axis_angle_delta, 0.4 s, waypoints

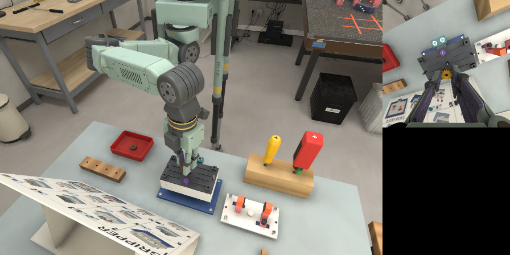R 722 165 150, 0 0 -100, 43 90 0, 21. Base. Camera 1063 290 631, -69 -21 -70, -28 96 -2

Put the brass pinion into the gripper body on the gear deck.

position: 0.0 0.3 0.0; rotation: 0.99 -0.13 -0.08 0.3; gripper: 1.2
base: 0.0 0.0 0.0
